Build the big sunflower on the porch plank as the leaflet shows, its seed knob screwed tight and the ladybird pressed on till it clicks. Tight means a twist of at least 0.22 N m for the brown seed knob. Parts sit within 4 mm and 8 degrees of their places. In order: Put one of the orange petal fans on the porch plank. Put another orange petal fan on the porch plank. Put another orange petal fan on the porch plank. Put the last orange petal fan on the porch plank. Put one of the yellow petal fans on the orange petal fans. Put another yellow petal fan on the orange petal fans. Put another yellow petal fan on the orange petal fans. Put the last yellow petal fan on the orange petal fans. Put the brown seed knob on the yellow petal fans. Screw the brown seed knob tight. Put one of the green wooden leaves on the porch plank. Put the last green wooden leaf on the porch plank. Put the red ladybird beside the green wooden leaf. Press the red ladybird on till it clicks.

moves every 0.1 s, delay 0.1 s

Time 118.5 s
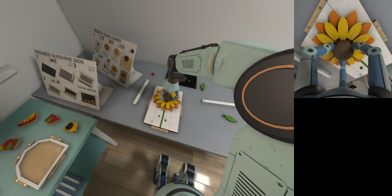C556 R532631339500600499496499400050t500467646i529516646m471517646e546524265

R500501500500522500500t500518494i476487490m523488490
R500501500500546500500i476487489m524488489
R500501500500555500500
R500501500500555500500i475487489m523487490
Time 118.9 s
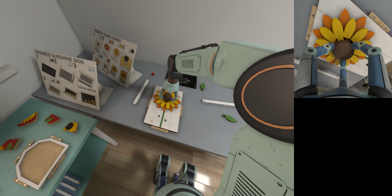C556 R532631339500600499463500407050t500467646i529516646m471517646e546525265

R500501500500556501500
R500501500500555501500
R500501500500555500500
R500501500500556500500
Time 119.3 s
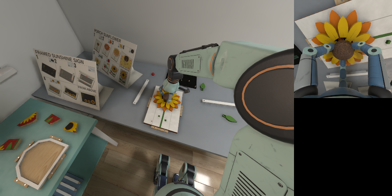C556 R532631339500600500407500463050t500467646i529516646m471517646e546524265

R500501500500556501500
R500501500500557501500
R500501500500555501500
R500501500500555501500
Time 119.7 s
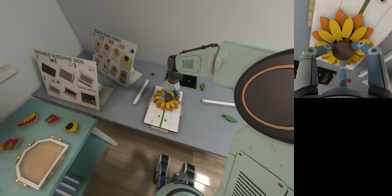C556 R532631339500600500411500545050t500467646i529516646m471517646e546524265

R500501501499555500500
R500501501499555500500
R500501500500555501500
R500501500501556501500
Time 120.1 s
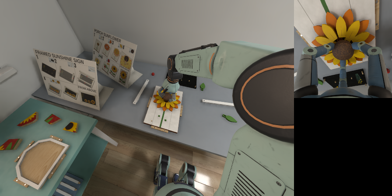C556 R532632339500600499472501596050t500467646i529516646m471516646e546525266

R500501501500556500500
R500501501500556500500
R500501501500556501500
R500501500500556501500t500519493i475488489m523487490
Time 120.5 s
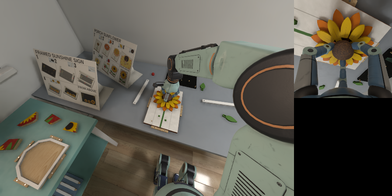C556 R532632339500600499553500585050t500467646i529516646m471516646e546525265

R500501500500555500500
R500501500500556500500
R501501500500555501500
R501501500500556501500
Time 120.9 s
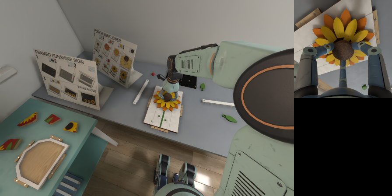C556 R532632339500600500598500519050t500467646i529516646m471516646e546525265

R500501500500556500500
R500501500500555500500
R500501500500555500500
R501501500500552501500t500514496i481491493m518490494
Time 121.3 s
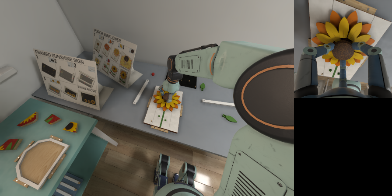C556 R532632339500600500580500440050t500467646i529516646m471516646e546525265

R500501500500530501500t500505499i493497499m506496499
R500501500500508500500t500499500i501500500m499500500
R500501500500492500500t500497500i503502500m498502500
R500501500500483500500t500495500i504502500m496503500
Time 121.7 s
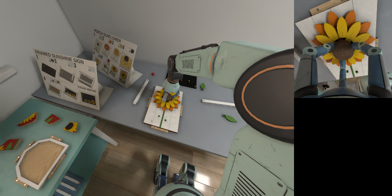C556 R532632339500600500543500410052t500466647i530517646m470517646e546525265

R500500500500468500500t500493500i506504500m494504500
R500500500500453499500i505503500m495503500
R500500500500446499500m497502500
R500500500500446500500
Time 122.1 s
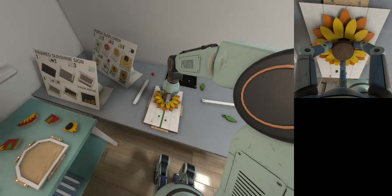C556 R532632339500600499579499438065t500459646i535520646m465520646e546525265

R500500500500446500500
R500500500501446500500
R500500500500445500500
R500500500500445500500
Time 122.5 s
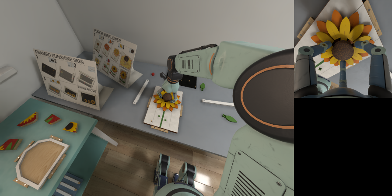C556 R532632339500600500599500514068t500458646i536521646m464521646e546525265

R500500500500446500500
R500500500500447500500
R500500500500447500500
R500500500500446500500
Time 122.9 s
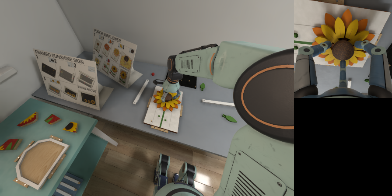C556 R532632339500600499558500582068t500458646i536521646m464521646e546525265

R500500500501446500500
R500500500501446500500
R500500500500445499500
R500500501500446499500
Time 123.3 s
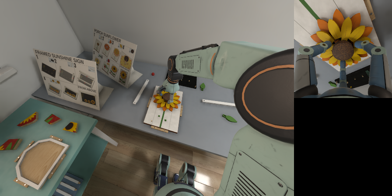C556 R532632339500600500480500598068t500458646i536521646m464521646e546524265

R500500501500446500500
R500500500500446500500
R500500500500446499500
R500500500501446499500
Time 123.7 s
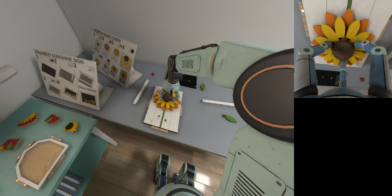C556 R532632339500600499416500554068t500458646i536521646m464521646e546525266

R500500500501447500500
R500500499500445500500
R500500500500446499500
R500500500500447499500
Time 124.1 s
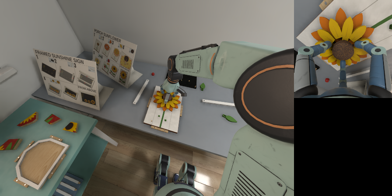C556 R532632339500600499403500475068t500458646i536521646m464521646e546525265

R500500500500447500500
R500500500500445500500t500506500i495497500m505497500
R500500500501445500500t500512500i490494500m510494500
R500500500501449500500t500512500i490494500m510494500
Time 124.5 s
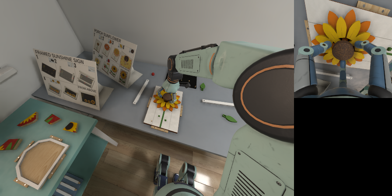C556 R532632339500600499450499413066t500459646i536521646m464520646e546525266

R500500500500470500500t500502500i497498500m503498500
R500500500500492500500t500507497i490494496m511495496
Rt500515494i481488492m520489492
Rt500519493i477486490m524488490
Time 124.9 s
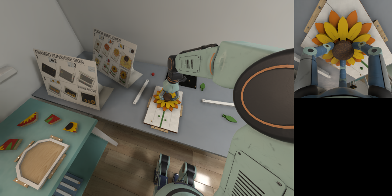C556 R532632339500600499495499400053t500466647i530517647m470517646e546525265

Rt500518493m523488490
Ri478487490
hold
Rt500517494
hold
R501498500
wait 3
R500499500500523500500
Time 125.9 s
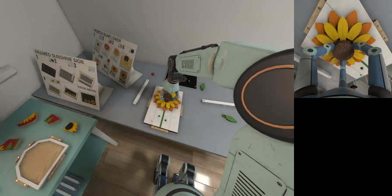C556 R533632339500600500494500400050t500467646i529517646m471516646e546525265

R500499500500546500500
R500499500500555500500
R500499500500556500500
R500499500500556501500
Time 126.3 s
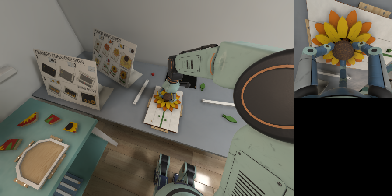C556 R533632339500600500435500424050t500467646i529517646m471517646e546525265

R500499500500555501500
R500499500499556500500
R500499500499555500500
R500499500500555501500
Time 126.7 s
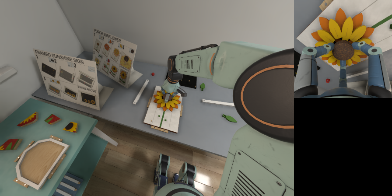C556 R533632339500600499400500496050t500467646i529516646m471517646e546525265

R500499500500556501500i477488490m521487490
R499499500500556500500
R499499500500556500500
R500499500500556501500
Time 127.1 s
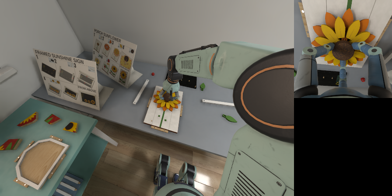C556 R533632339501600500430501571050t500467646i529517646m471516646e546525265

R500499500500555501500
R500499500500555501500
R500499500500556501500
R500499500500555500500
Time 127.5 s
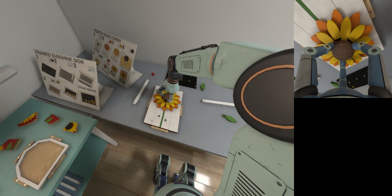C556 R533632339500600500515500599050t500467646i529517646m471516646e546525265

R500499500500556500500
R500498500500556501500
R500498500500556501500
R500499500500556500500
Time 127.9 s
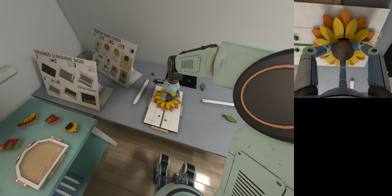C556 R533632339500600499577500564050t500467646i529517646m471516646e546525265

R500499500500555500500
R500499500500555501500
R501499500500556501500
R500498500500555500500
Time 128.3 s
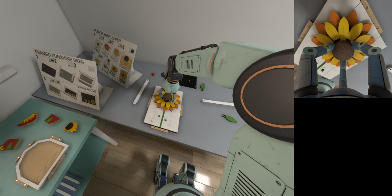C556 R533632339500600499599500486050t500467646i529517646m471516646e546525266

R500499500500555500500
R500499500500556500500
R500498500500551500500t500513496i483490493m517490494
R500499500500531500500t500504499i494497499m506497499
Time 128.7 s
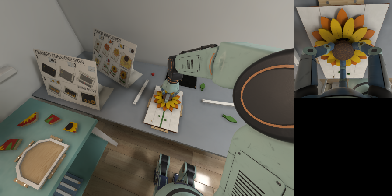C556 R533632339500600499557500418050t500467646i529517646m471516646e546525266

R500499499500507500500t500499500i501501500m499501500
R500499499500492500500t500497500i503502500m497501500
R500499500500483500500t500496500i504502500m496502500
R500500500500468500500t500493500i506503500m494504500
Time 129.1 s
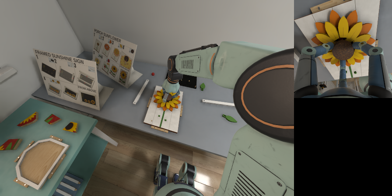C556 R533632339500600500550500413056t500464646i531518646m469517646e546525265

R500500500500454500500i504502500
R500500500500447500500m497502500
R500499500500445500500i501501500
R500499500501446500500
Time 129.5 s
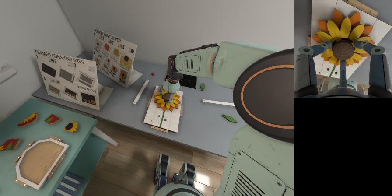C556 R533632339500600499593500464067t500458646i536520646m464521646e546525265

R500500500501446500500
R501500500500447499500
R500500500500447499500
R500499500500446500500
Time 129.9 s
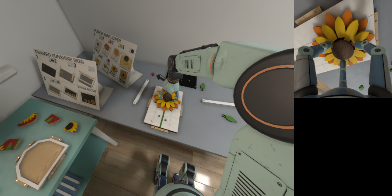C556 R533632339500600499591500543067t500458646i536521646m464520646e546525265

R500499500500446500500
R500499500500447500500
R500500500500445500500
R500500500500447500500
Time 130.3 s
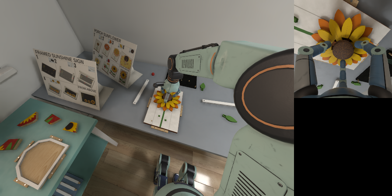C556 R533631339500600499531501595067t500458646i536521646m464520646e546524265

R500500500500446500500
R500500500501446499500
R500500500501446499500
R500500500500446500500
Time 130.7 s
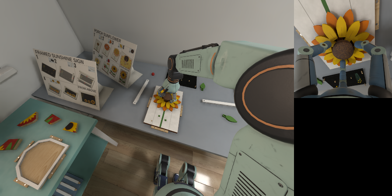C556 R533631339500600500453500588067t500458646i536521646m464520646e546524265

R500500500500446500500
R500500500500446500500
R500500500500446499500
R500500500500445499500
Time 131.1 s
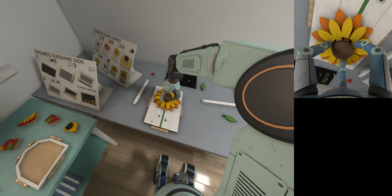C556 R533631339500600499404500527067t500458646i536521646m464520646e546524265

R500500500500445500500
R500500500500446500500
R500500500501447500500
R500500500501447500500
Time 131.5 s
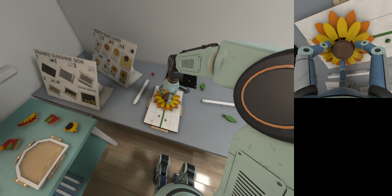C556 R533631339500600499414500448067t500458646i536521646m464520646e546525265

R500500500501446499500t500505500i495497500m505498500
R500500500500446499500t500512500i490494500m510495500
R500500500500451500500i490494500m510494500
R500500500500469500500t500502500i496498500m503498500
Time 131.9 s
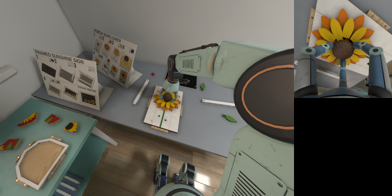C556 R533631339500600499478499403055t500465647i531518647m469518646e546524265

R500500500500491500500t500508497i489493496m511494496
Rt500515494i480488491m521489491
R500500500t500519493i477486489m524488489
hold
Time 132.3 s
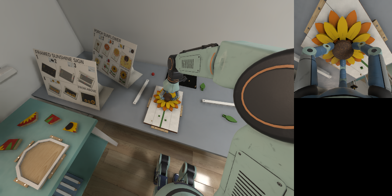C556 R533632339500600499494499400051t500467646i529517646m471517646e546525265

Rt500517494
R500499500500504500500m522488491
R500499500500523500500
R500499500500544500500
R500499500500554500500
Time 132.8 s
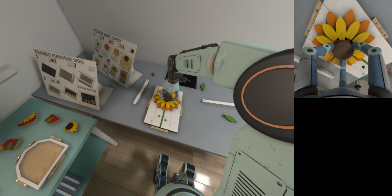C556 R533632339500600499480499402051t500467646i529517646m471517646e546525265

R500499500500555501500
R500499500500556501500
R500499500500556500500
R500499500499556500500
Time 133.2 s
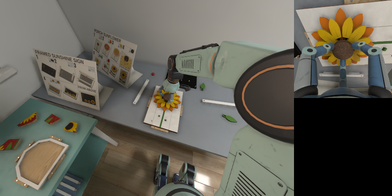C556 R533632339500600500415500447051t500467646i529517646m471517646e546524265

R500499500500555501500
R500499499500555501500
R500499499500555500500
R500499500500555500500
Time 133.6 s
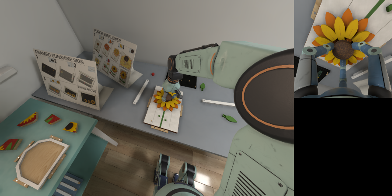C556 R533632339500600500404500527051t500467646i529517646m471517646e546524265

R500499500500555501500
R500499500500555501500
R500499500500556501500
R500499500500555501500
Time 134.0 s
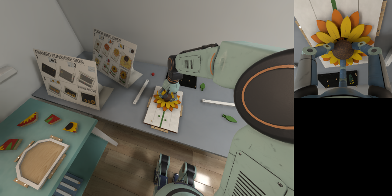C556 R533632339500600500455501589051t500467646i529517646m471517646e546525265

R500499500500555501500
R500499500500556500500
R500499500500555500500
R500499500500555501500
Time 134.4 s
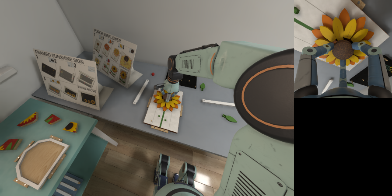C556 R533632339500600499536500593051t500467646i529517646m471517646e546525265

R500499500500556501500
R500499500500556500500
R500499500500555500500
R500499500500556500500
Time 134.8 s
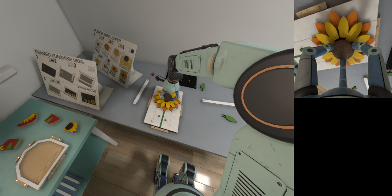C556 R533632339500600499593500537051t500467646i529517646m471517646e546525265

R500499500500556500500
R500499500500555500500
R500499500500555501500
R500499500500556500500
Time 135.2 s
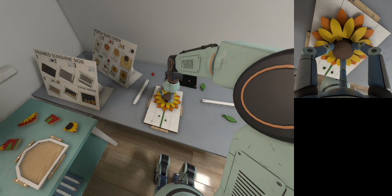C556 R533632339500600499590499457051t500467646i529517646m471517646e546525265

R500499500500551500500t500513496i483489493m517490494
R500499500500530500500t500504499i494496498m506497498
R500499500500507500500t500499500i501501500m499500500
R500499500500493500500t500497500i502502500m497502500
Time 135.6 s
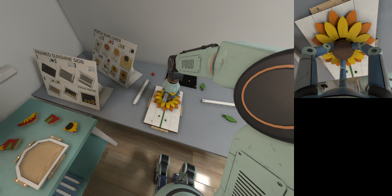C556 R533632339500600499543499410052t500466646i529517646m471517646e546525265

R500500500500484500500t500495500i504502500m496502500
R500500500500468500500t500493500i506503500m494504500
R500500500500453500500t500495500
R500500500501447500500m497502500
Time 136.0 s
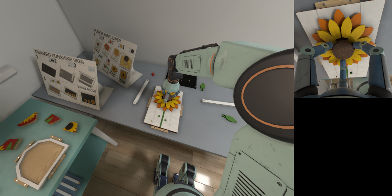C556 R533632339500600499565499424062t500461646i533519646m467519646e546525265

R500500500501446500500
R500500500500446499500
R500500500500446499500
R500500500500447500500
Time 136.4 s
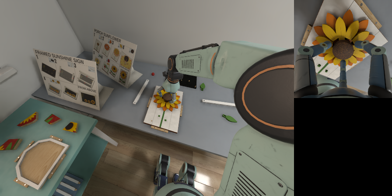C556 R533631339500600500600500494068t500458646i536521646m464521646e546525265

R500500500500446500500
R500500500500446500500
R500500500500447500500
R500500500500447500500
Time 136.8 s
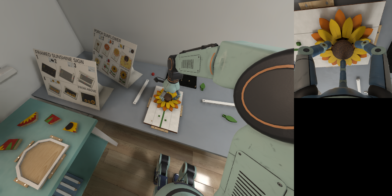C556 R533631339500600499566500575068t500458646i536521646m464521646e546525265

R500500500500446500500
R500500500500445500500
R500500500501447500500
R500500500501446499500
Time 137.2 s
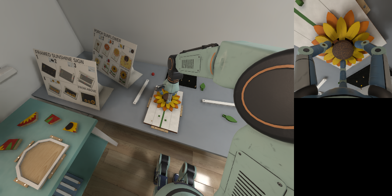C556 R533631339500600499502501600068t500458646i536521646m464521646e546525265

R500500500500447499500
R500500500500446500500
R500500500500446500500
R500500500500446499500
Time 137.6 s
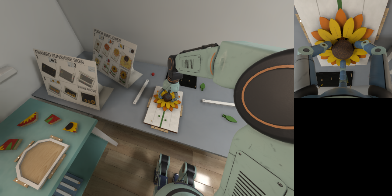C556 R533632339500600500429500570068t500458646i536521646m464521646e546524265

R500500500500445499500
R500500500500446500500
R500500500500447500500
R500500500501446500500
